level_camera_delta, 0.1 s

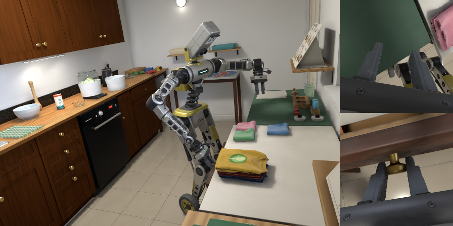R 143 773 1292, 53 82 -21, -37 0 -93, 28. L 572 511 1754, -1 96 -29, -90 -14 -42, 40. Base. Camera 1501, -4 31 95, 99 14 0

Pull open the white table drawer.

R485500505500500500494 L500500500 B500500500
